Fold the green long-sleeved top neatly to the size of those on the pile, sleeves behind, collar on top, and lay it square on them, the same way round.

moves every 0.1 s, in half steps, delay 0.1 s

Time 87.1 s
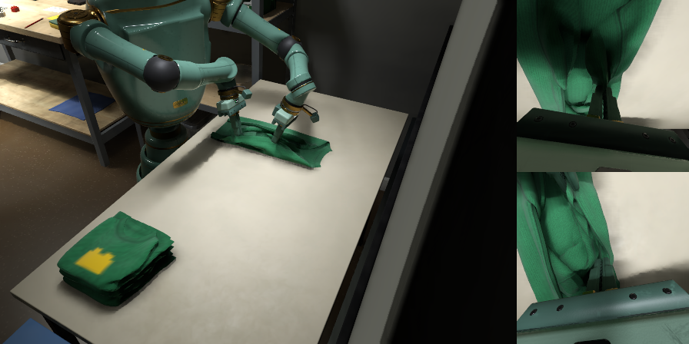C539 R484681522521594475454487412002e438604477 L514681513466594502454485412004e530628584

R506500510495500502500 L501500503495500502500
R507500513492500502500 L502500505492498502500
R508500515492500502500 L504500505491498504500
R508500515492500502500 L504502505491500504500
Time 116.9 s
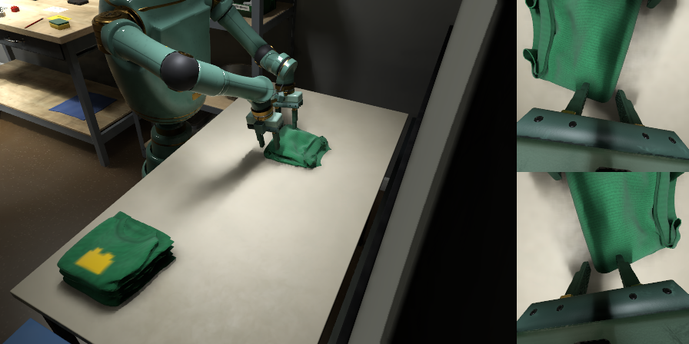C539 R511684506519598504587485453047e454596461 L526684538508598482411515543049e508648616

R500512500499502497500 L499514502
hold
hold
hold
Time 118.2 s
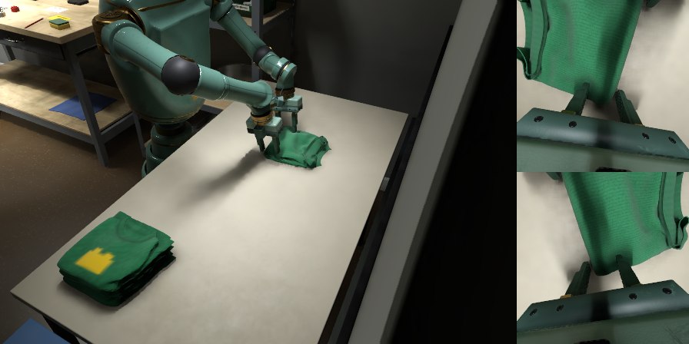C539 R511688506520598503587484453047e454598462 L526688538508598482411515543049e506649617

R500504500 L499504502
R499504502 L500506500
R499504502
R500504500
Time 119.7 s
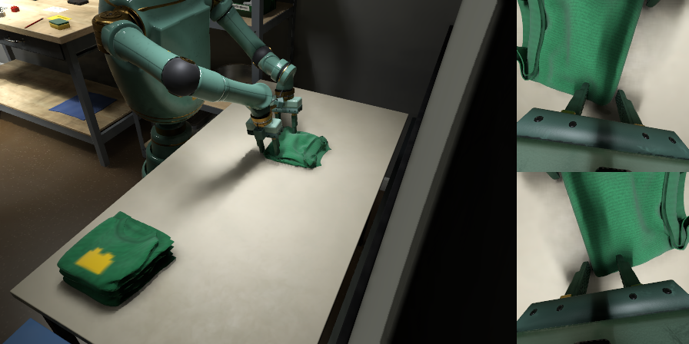C539 R512689506520598504587484453047e454599462 L526689538509598482411516543049e506649617

hold
R498506499 L499506502
L499508502
hold
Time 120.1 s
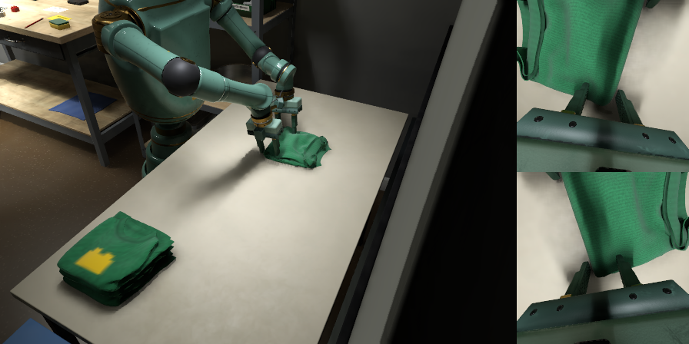C539 R511689506520598504587484453047e454600462 L526689538509598481411516543049e506649617

R500508500
L500506500502500501500
hold
R498506499 L499508502
R498506499499500502495 L499508502502500501493
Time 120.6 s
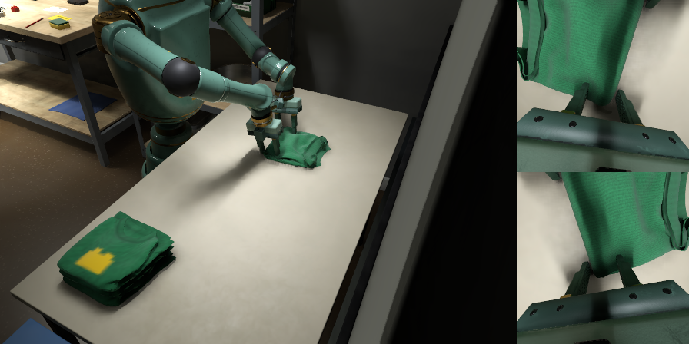C539 R512690506520598504587484453047e454600462 L526689538509598481411516543049e505650617

R500508500 L502508501
R501508498501500503493 L503508499502500501493
R501506498 L503508499
R501508498501500503493 L503508499503500504492
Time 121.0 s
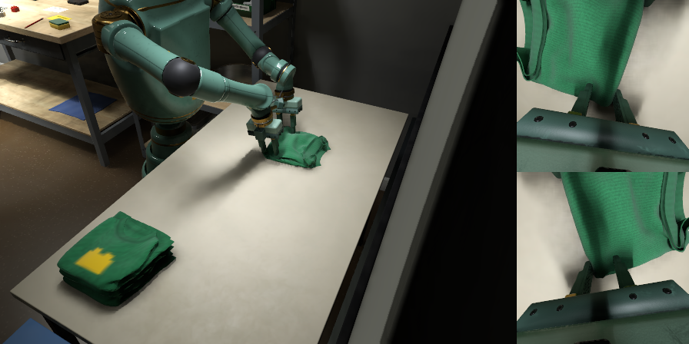C539 R512690506521598503587483453037e454600462 L527689538510598481412517543037e505649617

hold
R501510498499500502492 L502508501504500502492
R502508496 L503508499502500501500
R501508498501500503492 L503510499502500501490
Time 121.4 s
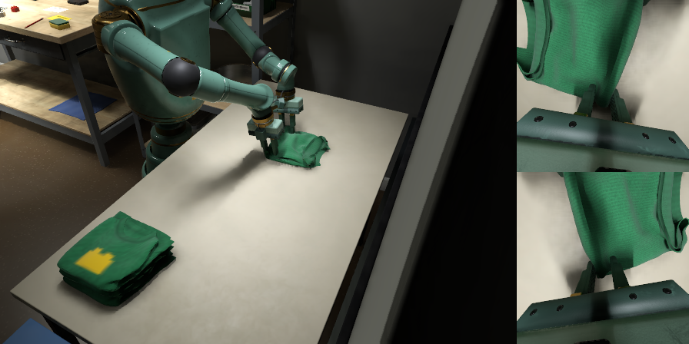C539 R513689505521598503587483453026e454600462 L527689537509598481411517543027e506649616

R501508498 L503510499
R504510497500500504490 L503510499502500501490
L505508498
R504510497499500502491 L505510498502500501490
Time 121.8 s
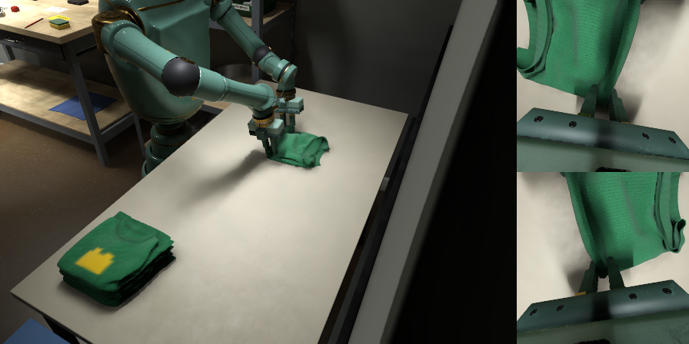C539 R513689505520598504587484453017e454600462 L528689537509598481411517543020e506649616

L505508498502500501490
R503510495499500502493 L505508498502500501491
R503510495499500502493 L506510497502500501491
R505510496499500502493 L506508497502500501491
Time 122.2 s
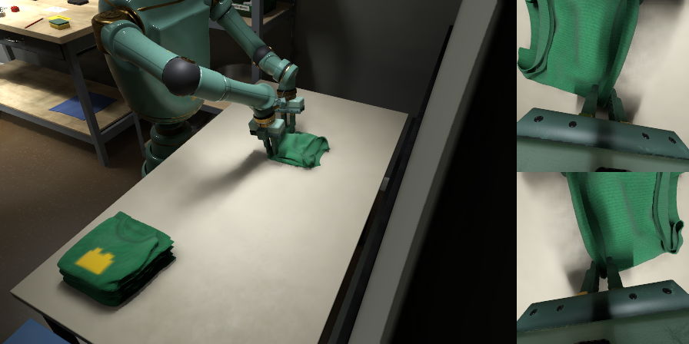C539 R514689505520598504587484453014e454600463 L528689537509598481411516543018e506649615

hold
R502508496
hold
R500510496
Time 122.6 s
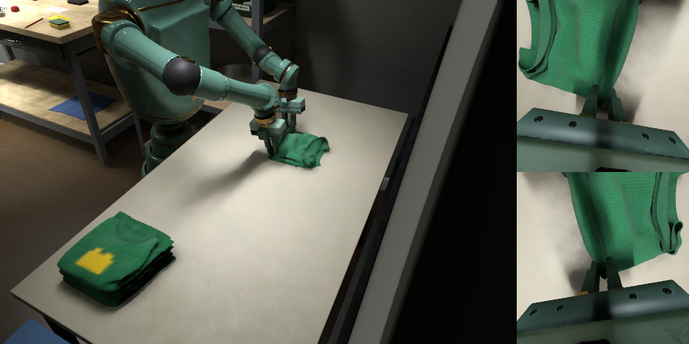C539 R514689505520598504587484453013e455600463 L529688536509598482411516544017e507648615

L503508499
hold
hold
R500508496 L502508501
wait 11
R501498498 L503498499502500501500
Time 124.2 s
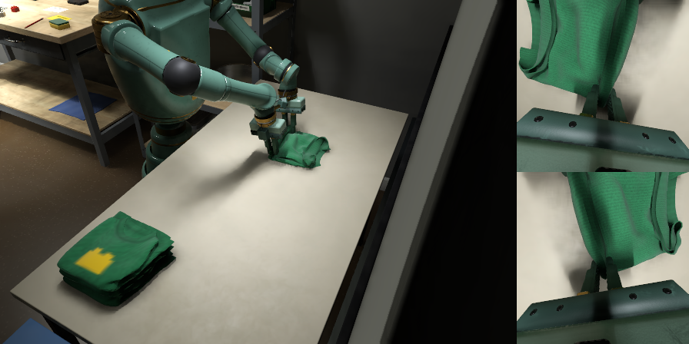C539 R514688505520598504587484453013e454600463 L529688536509598482411516544017e507648615

R502488496500500504500 L503488499504500502500
R502478496 L505480498503500504500
R502470496500500504500 L504472497503500504500
R501462498500500504500 L503462499503500504500
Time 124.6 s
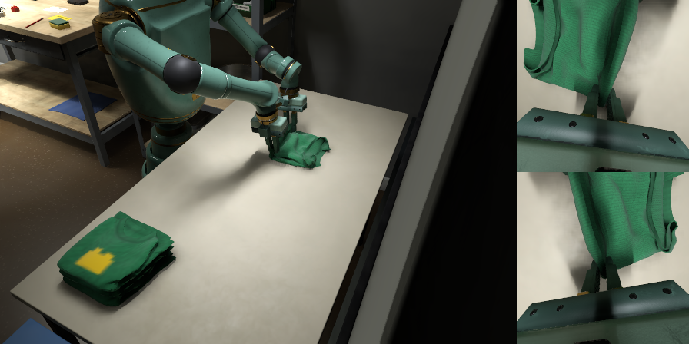C539 R515685504518598504587486453012e455598462 L530685536507598483411514544015e508647614

R504458497502500505500 L503458499503500504500
R505456498502500505500 L505456498502500505500
R508454498502500505500 L506454497503500506500
R508452498503498506500 L506450497503500506500
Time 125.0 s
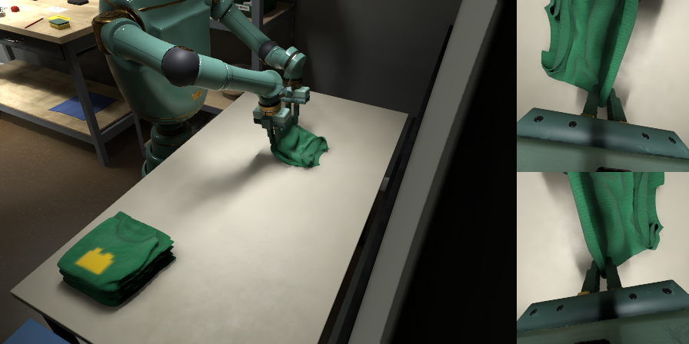C539 R516676504515599505587490453012e455593462 L531676536504599485411510544015e512642612

R509448496503498506500 L506448497503502506500
R505448496503500506500 L506448497503502506500
R501446498502502505500 L505446498503502506500
R499446502502502505500 L503444499502504505500
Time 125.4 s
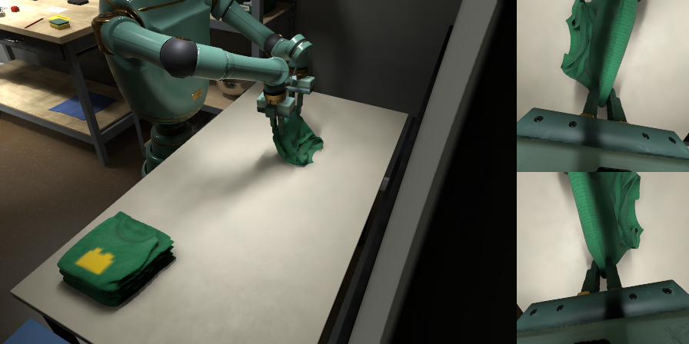C539 R517666503510599508588495453012e455587462 L532666535499599487411505545015e517635609

R497446505502504505500 L502444501502506505500
R494446506502504505500 L501446503504506505500
R494448506502504505500 L500448504504506505500e517462493
R494450506503506504500 L500450504503508504500
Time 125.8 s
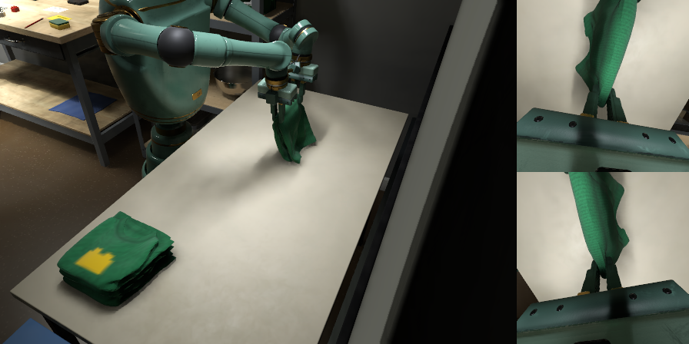C539 R517654504507599509587498450012e454581462 L533654535496599490413501549015e522625608

R493454510501508503500 L499454506501508503500
R486458513501510503500 L498456508500510500500
R485462515500510500500 L494460511500510500500
R484466517500510500500 L493464512500510500500
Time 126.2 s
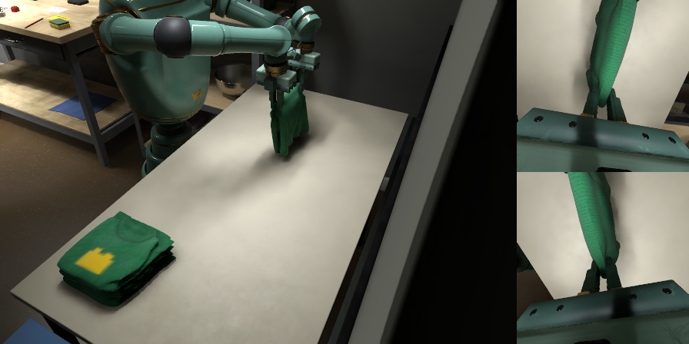C539 R515645506506599509584500445012e453575463 L533645536494599490416500555015e525618608

R482468517500510500500 L493468512500510500500e515464515
R482472517500508500500 L494472511499508502500e513466514
R485476515500506500500 L493476510499506502500
R491486509 L496486507
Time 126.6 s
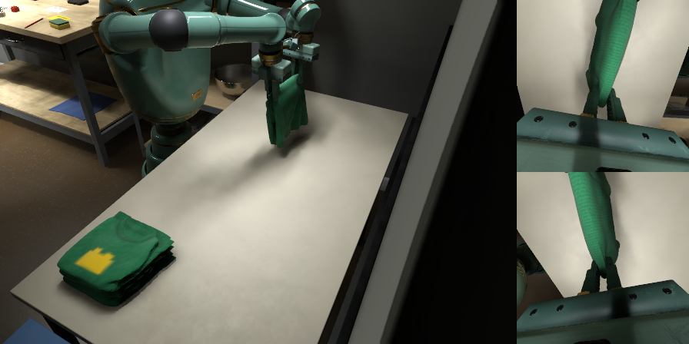C539 R512639509507599509580500440012e451571462 L532639539493599491419500559015e528611610

hold
hold
hold
hold
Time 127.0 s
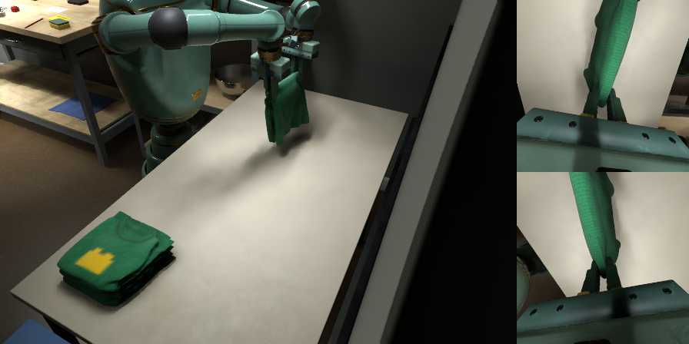C539 R511638510507599509580500440012e451570462 L532638539493599491420500560015e528610611

hold
hold
hold
hold
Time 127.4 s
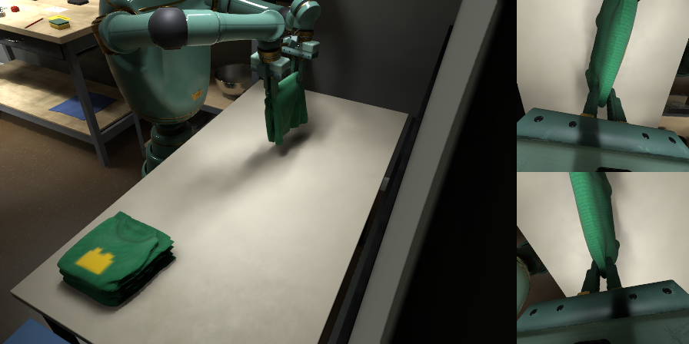C539 R511638510507599509580500440012e451570462 L531638539493599491420500560015e528610611

hold
hold
hold
hold
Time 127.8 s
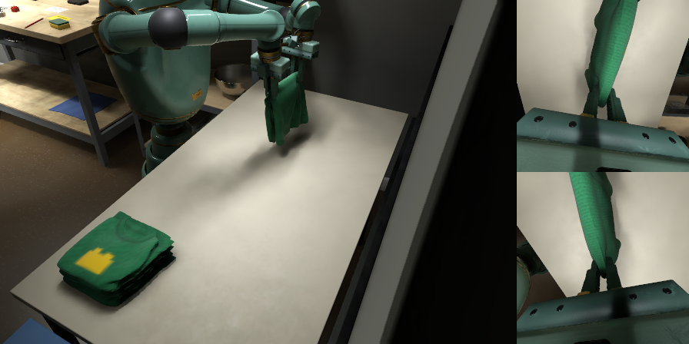C539 R511638510507599509580500440012e451570462 L531638539493599491420500560015e528610611

hold
hold
hold
hold
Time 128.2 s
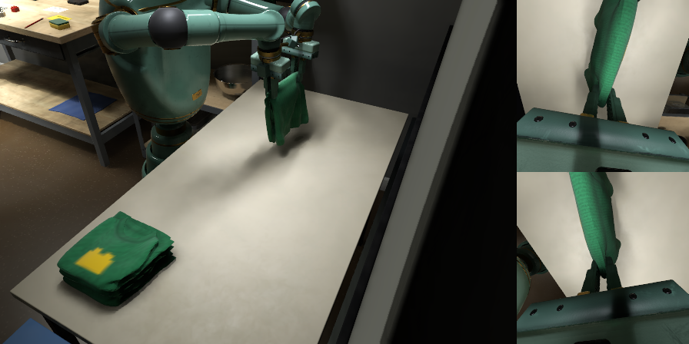C539 R511638510507599509580500440012e451570462 L531638539493599491420500560015e528610611

hold
hold
hold
hold
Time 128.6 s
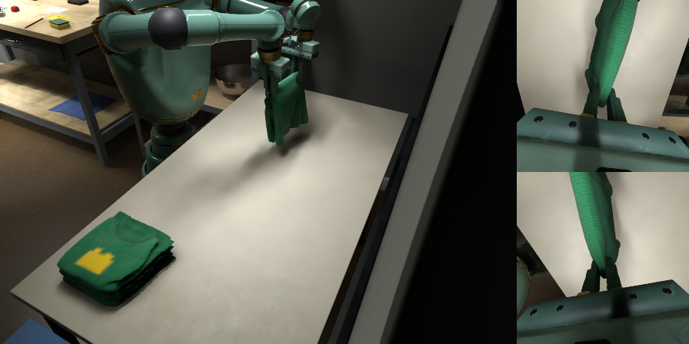C539 R511638510507599509580500440012e451570462 L531638539493599491420500560015e528610611

hold
hold
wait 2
R494494508500504500500 L497492505500506500500
R488488514500508500500 L495486509500508500500
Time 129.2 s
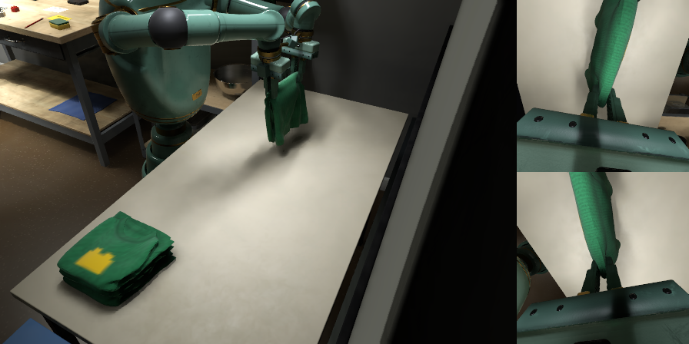C539 R511638510507599509580500440012e451570462 L531638539493599491420500560015e528610611

R485482519500512500500 L494482511500510500500
R483480523500512500500 L495482513500512500500
R482482525500512500500 L494480515500514500500e506476514
R481480526500514500500 L493480517500516500500e508470515
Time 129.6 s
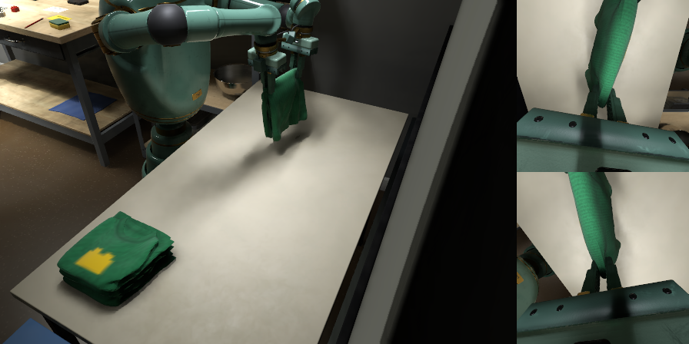C539 R509635514508599509575500434012e450568463 L531635541492599491424500565015e529608613

R478478529502516501500 L491478518500516500500e506476514
R476478533502516501500 L492478519500516500500
R477480535500518500500 L492478519500518500500
R475480539500518500500 L491480520500520500500
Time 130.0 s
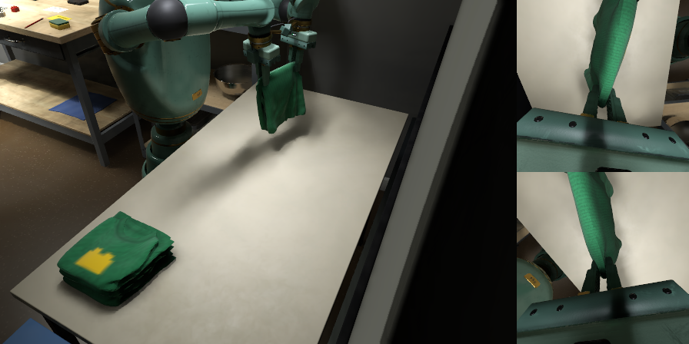C539 R505631520509599508568500426012e450565464 L529631545491599492432500573015e530603616

R474482541500518500500 L491482522500520500500e505474521
R474484541500518500500 L488482523502520501500
R476486541500520500500 L488484523502520501500e503474520
R476486541500520500500 L488486523500520500500e501478523
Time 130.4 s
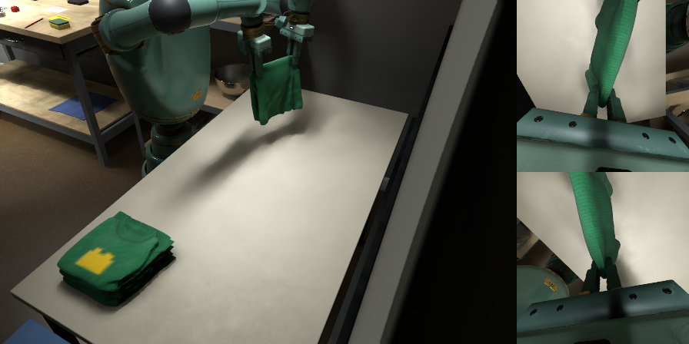C539 R500627528510599507557500418012e451563467 L527627549490599493443500582015e531599620

R476488541500520500500 L488488523500520500500
R475490543502518501500 L488488523500518500500
R476492541502518501500 L488490523500518500500
R477492540500518500500 L489490521500518500500e500486521
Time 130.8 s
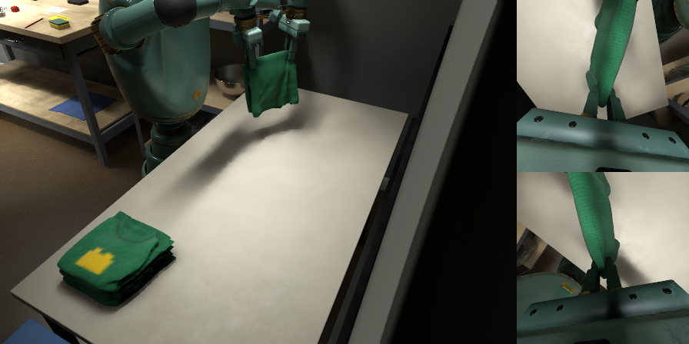C539 R495625537511599506545500411012e454560472 L525625554489599495455500589015e531595624

R478492538500516500500 L489492521500516500500e500484521
R480492537500516500500 L489494521500516500500e500486518
R482494534500514500500 L488494518500514500500
R483496532500512500500 L489496517500512500500
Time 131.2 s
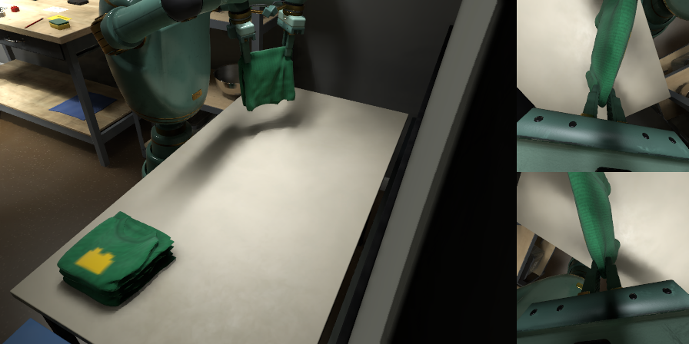C539 R491623545512599504534500406011e457558477 L523623558489599496466500594015e531593629

R483498527500512500500 L490496515501512498500
R486498522500510500500 L492498511501510498500
R491500513 L496498507500506500500
hold
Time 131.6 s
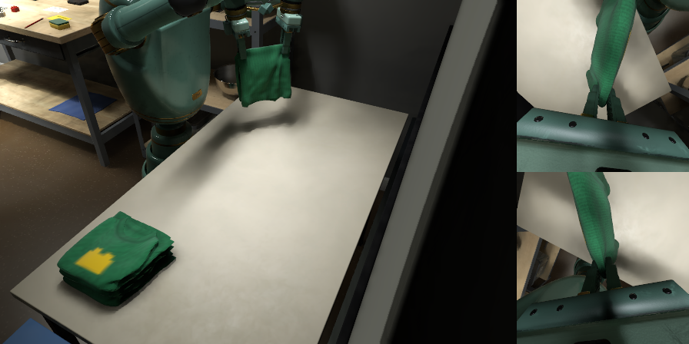C539 R488623551512599503526500403011e459557481 L521623561489599497474500597015e531592631

hold
R500498500
hold
hold
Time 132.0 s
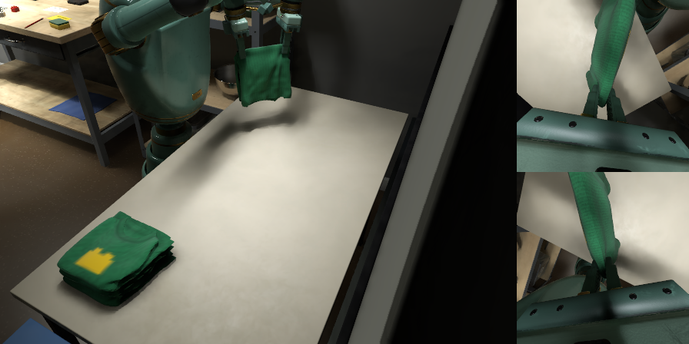C539 R488623552512599503525500403011e459557482 L521623562488599497475500597015e531592631

hold
hold
hold
hold
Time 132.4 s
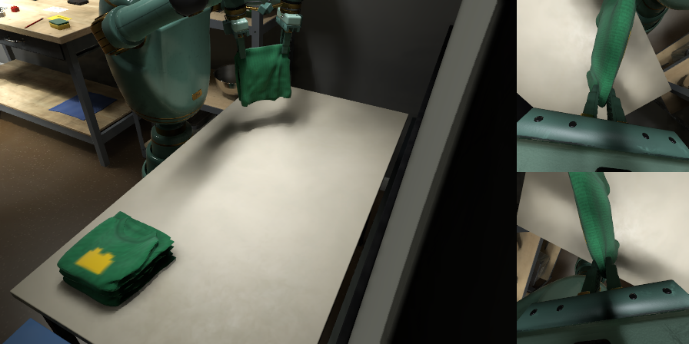C539 R488623552512599503525500403011e459557482 L521623562489599497475500597015e531592631

hold
hold
hold
hold
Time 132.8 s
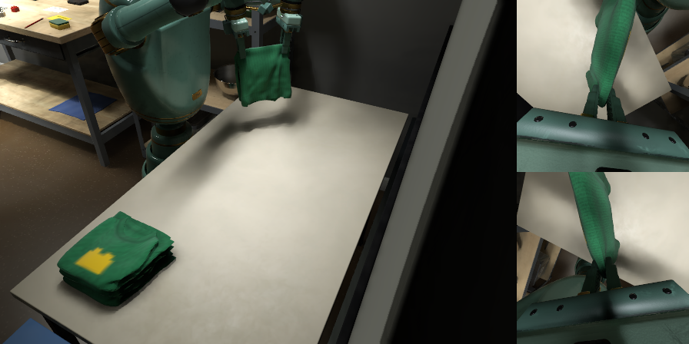C539 R488623552512599503525500403011e459557482 L521623562489599497475500597015e531592631

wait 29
B501497497
B503486485
B505472468
B508459453
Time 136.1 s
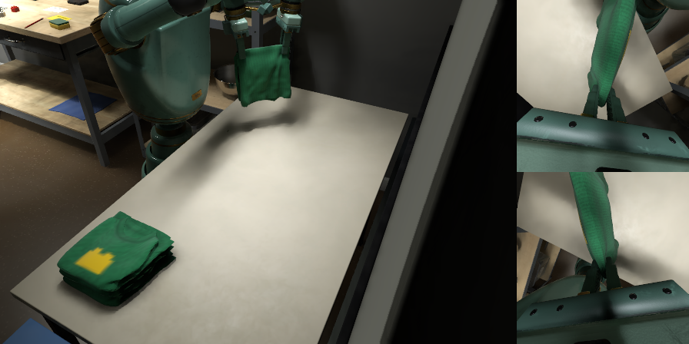C539 R487623549512599502524499403011e457557479 L521623559488599496476501597015e531592627

L494498490503502499500 B509449441
B510442434
B510440432
B510443435
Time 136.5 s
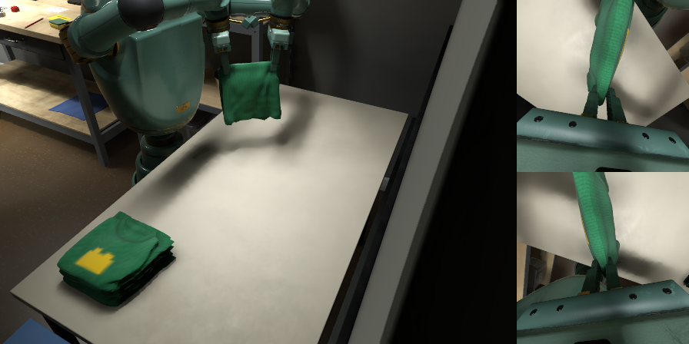C539 R475623517512599501508500400011e434557453 L509623521488599499493500600015e531592587

B509449442
L500498504 B508459454
B505473469
B503487485
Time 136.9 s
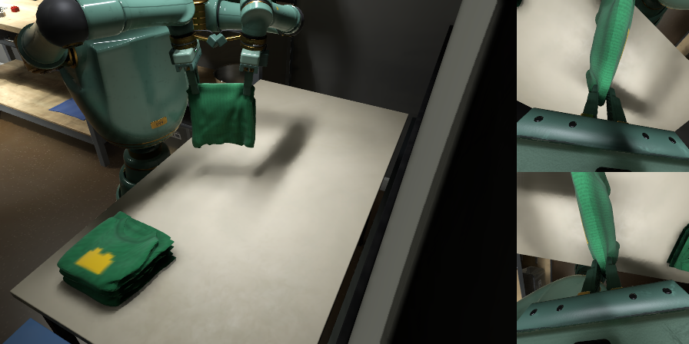C539 R456623486513599499491501400011e406557430 L490623484488599502510499600015e524592546

B503493492
B507491488
B511484478
B515477469
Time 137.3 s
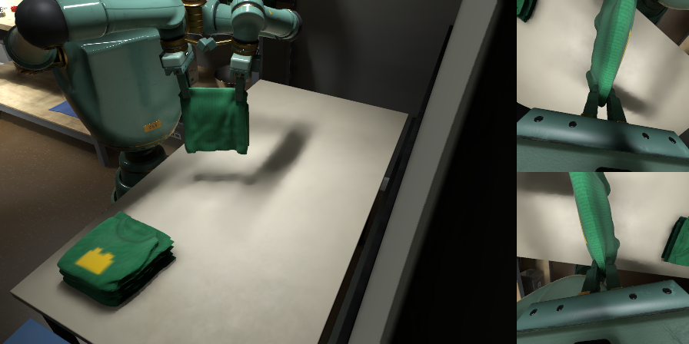C539 R452623480512599498487499401011e399557425 L487623477488599501514500599015e522592537

B519471462
B521466456
B523463452
B524462450
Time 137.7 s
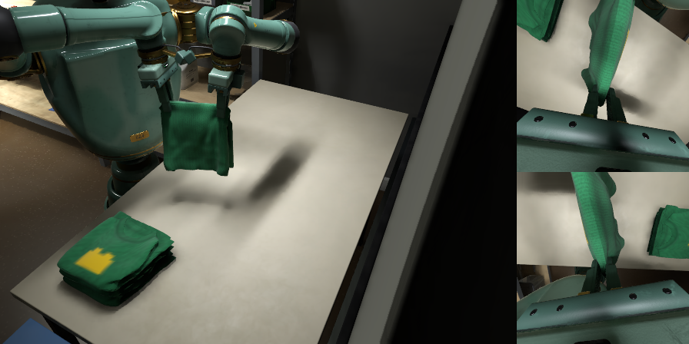C539 R441623460512599497476500403011e383557412 L476623453488599503524500597014e517592509

B524462450
L499498502500500500490 B523463452
B521466456
B518471462
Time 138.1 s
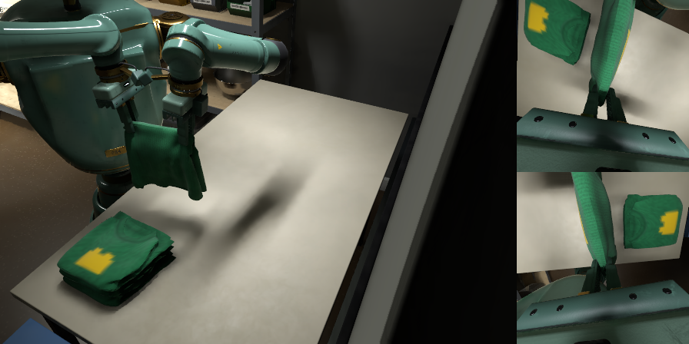C539 R424623435512599495462500407011e360557396 L457623424489599505538500593014e507592473

B515477469
B511484478
B506491488
hold
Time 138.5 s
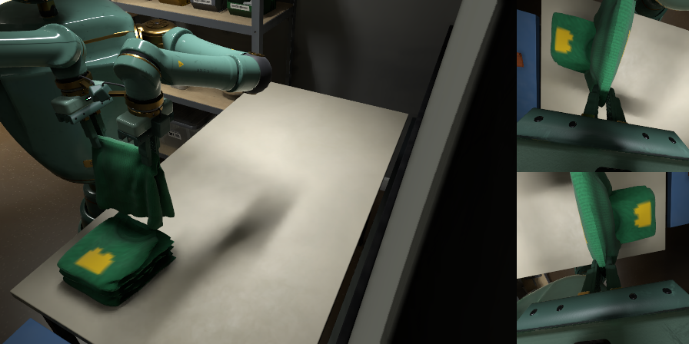C539 R411623421511599494454500411011e344557388 L443623406490599506546499589013e497592451

hold
hold
hold
hold
